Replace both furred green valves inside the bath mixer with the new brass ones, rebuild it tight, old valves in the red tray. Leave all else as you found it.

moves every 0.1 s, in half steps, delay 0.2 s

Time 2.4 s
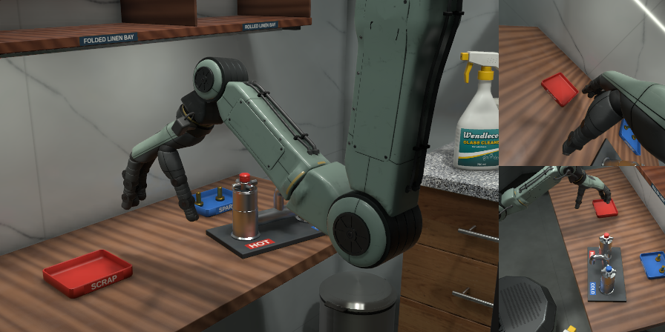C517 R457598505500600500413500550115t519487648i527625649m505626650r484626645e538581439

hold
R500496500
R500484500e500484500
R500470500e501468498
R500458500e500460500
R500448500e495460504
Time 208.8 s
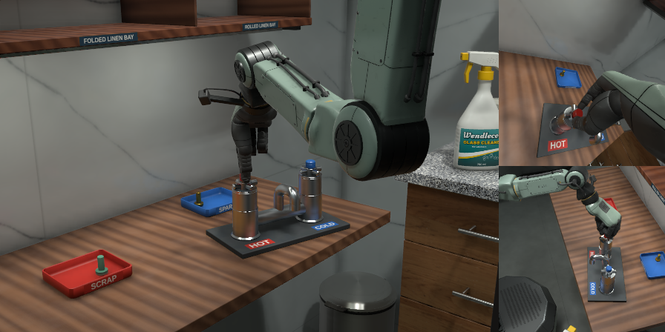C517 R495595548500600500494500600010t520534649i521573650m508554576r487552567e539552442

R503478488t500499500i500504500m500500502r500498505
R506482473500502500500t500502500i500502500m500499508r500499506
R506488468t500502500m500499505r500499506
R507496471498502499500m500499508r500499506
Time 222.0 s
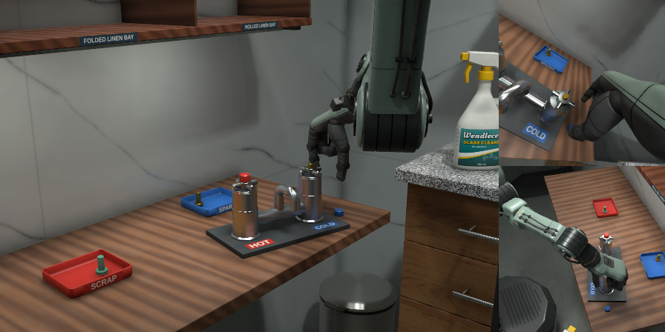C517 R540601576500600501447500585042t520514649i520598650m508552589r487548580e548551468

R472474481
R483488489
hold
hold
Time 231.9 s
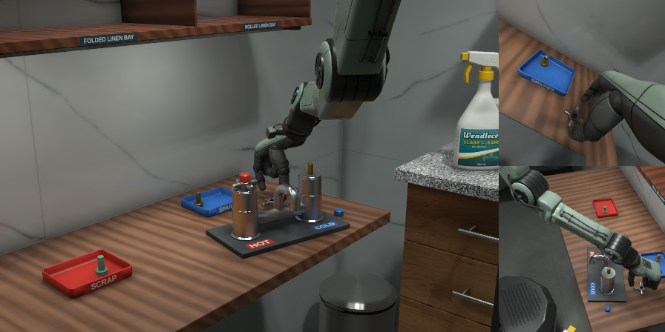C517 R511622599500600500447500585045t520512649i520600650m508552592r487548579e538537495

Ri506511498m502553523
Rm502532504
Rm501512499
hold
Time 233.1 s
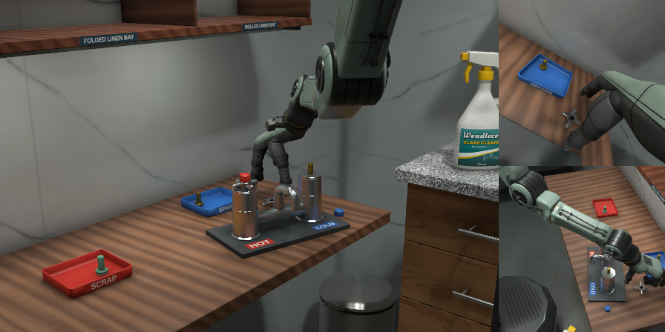C517 R511617599500600500448500585106t520494649i530616652m508623650r487548579e538539493

R520436473500506500500t500511500i500495499m500489500
R528434461499508502500t500511500i501493499m500489500
R531432453497510501500t500505500i501490500m500489500
R536438445498512499500t500503500i500490500m500495500
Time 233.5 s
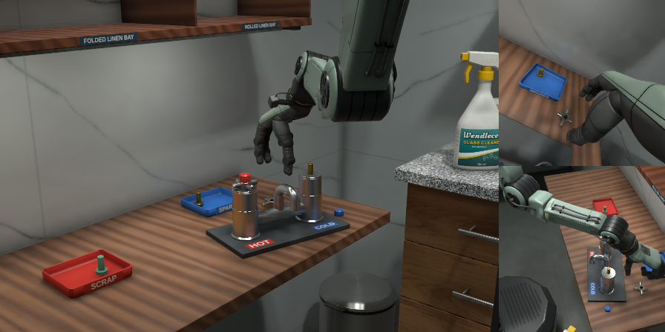C517 R514603595500600501451499587083t520508649i530610650m508609650r487548579e539543486

R543448437498514499500t500502500i500495500m500495500
R548466431497516501500t500503500i500496500m500496500
R548486431497516501500t500501500i500499500m500498500
R540498442498512499500t500499500
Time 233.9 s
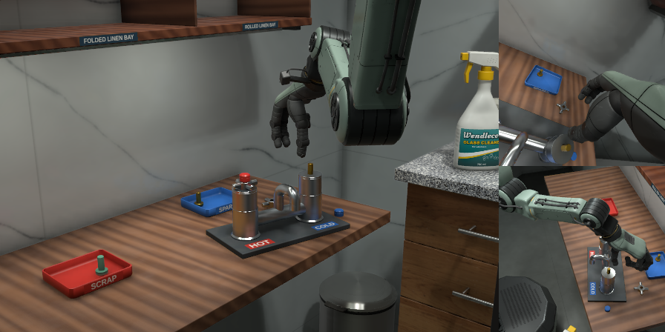C517 R522590582500600501460499592068t520513649i531599650m508600650r487548579e541550473

R527502458498508499500t499500500m500499500
R515504477498506499500t500508499i500496499m500496499r500500499
Rt500501500i500499500m500499500r500500501
hold
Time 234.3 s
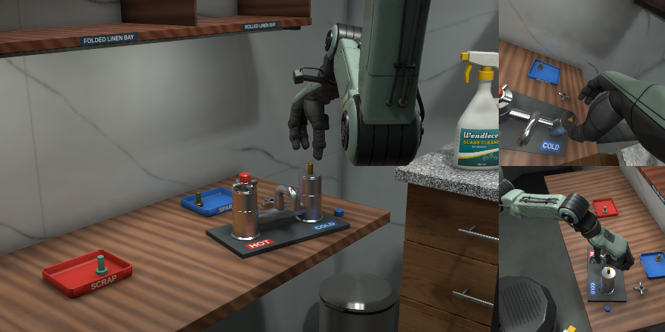C517 R530589570500600501468499595066t519513649i531598650m508598650r487548579e543554461

Rt500497500r500500501
hold
hold
hold
hold
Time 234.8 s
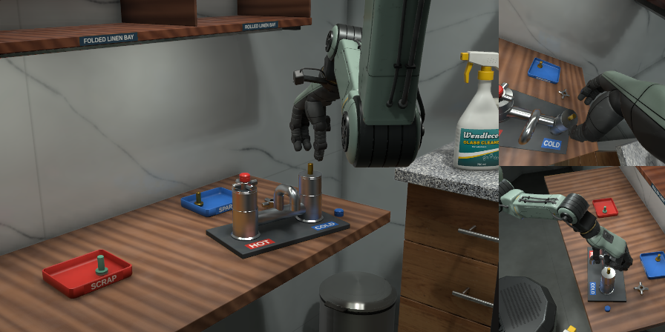C517 R530589570500600500469500595064t520515648i531597650m508597650r487548580e543554460

R500516500
R501532498
R501540498
R502540501
R500540500
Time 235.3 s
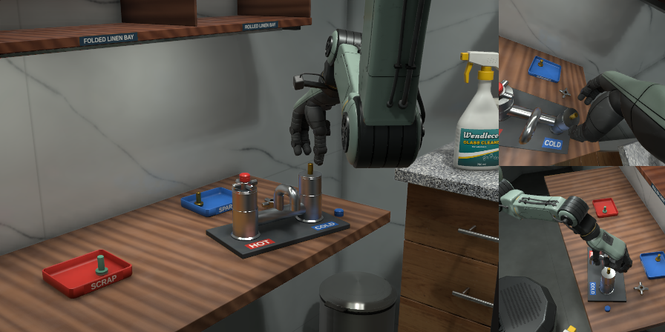C517 R530593570500600500469500595064t520515648i531597650m508597650r487548580e543554459

R500536500
R500530500
R500526500
hold
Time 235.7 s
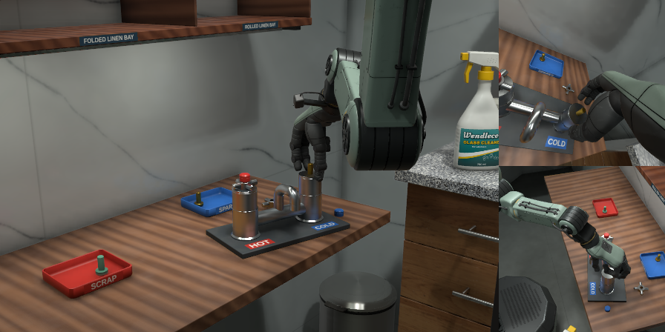C517 R531602570500600500469500595064t520515648i531597650m508597650r487548580e543555458

R500504500
hold
hold
Rt500502500i500498500m500498500
Rt500506500i500495500m500495500
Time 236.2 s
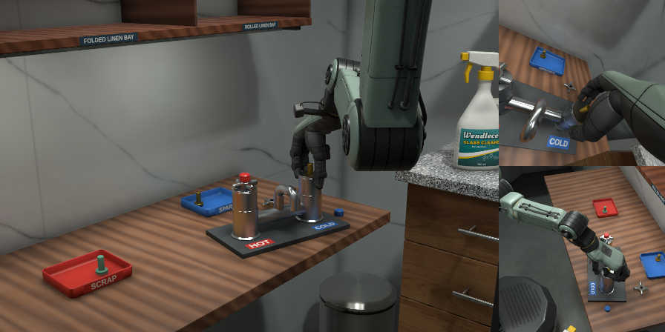C517 R531605570500600500469500595064t520515648i531597650m508597650r487548580e543555457

Ri500495500
Rt500505500i500495500m500495500
Rt500504500i500494500m500495500
Ri500494500m500495500
Rt500503500i500494500m500495500
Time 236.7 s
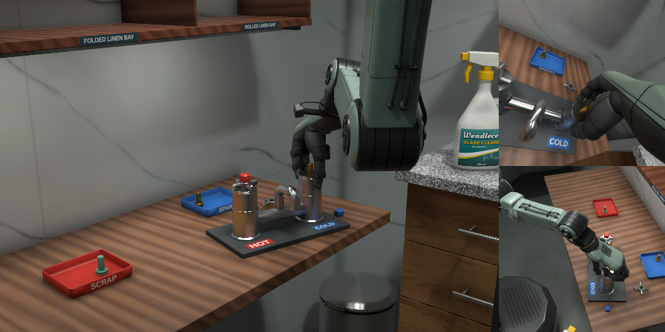C517 R531605570500600500469500595052t520521648i531591650m508592650r487548580e543555457

Rt500499500i500499500m500495500
Ri500498500m500499500
Rt500506499i499496499m500498499r500500499
Rt501512498i499493498m500495498r500500496
Rt501516498i499491498m500493498
Rr500500496
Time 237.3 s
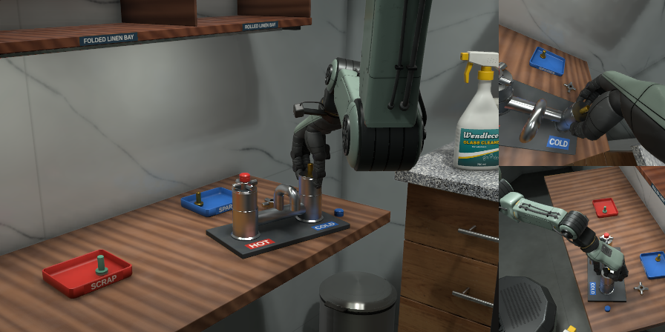C517 R531605570500600500469500595046t520522648i531587650m508587650r487548579e543555457

Rt501515498i499491499m500493498r500500497
Rr500500497
Rr500500497
Ri499491498r500501497
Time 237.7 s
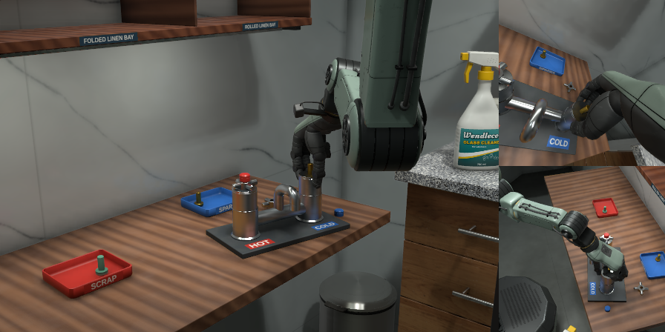C517 R531605570500600500469500595044t520524649i531586650m508586650r487548574e543555457

R500496500
R500480500r500501497
R500460500
R500448500
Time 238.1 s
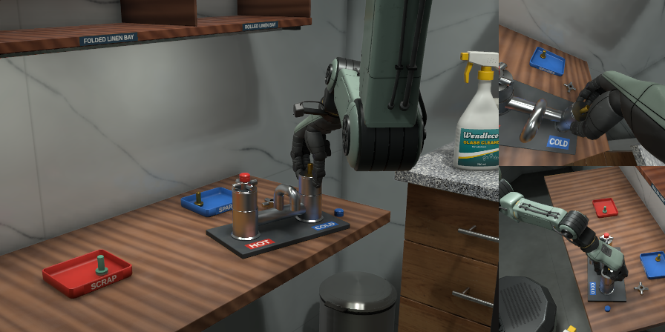C517 R531605570500600500469500595044t520523649i531586650m508586650r487549571e543555457

R500440500r500501498
R500438500
R500440507
R500458533499506502500r500502499
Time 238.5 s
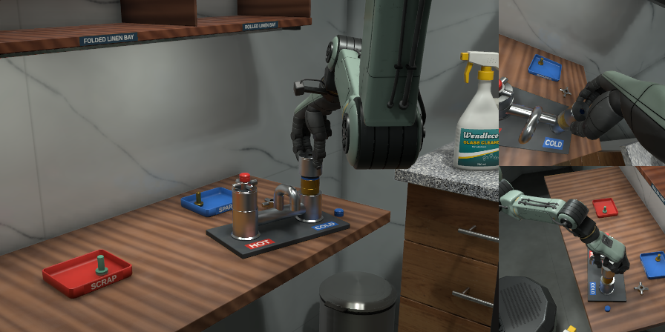C517 R531593570500600500469500595044t520523649i531586650m508586650r487550568e543554458

R498482561499512502500
R498524573500514500500
R500560574500514500500
R500576569500512500500
